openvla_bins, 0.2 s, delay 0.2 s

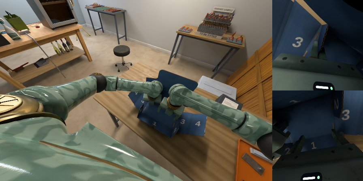R 187 145 553, 1 62 78, 84 42 -34, 90. L 106 94 665, 4 49 87, 98 16 -14, 3. Base. Camera 593, 0 -63 -78

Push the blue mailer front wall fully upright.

108 156 107 138 134 124 210 128 128 128 128 128 128 12 128 128 128
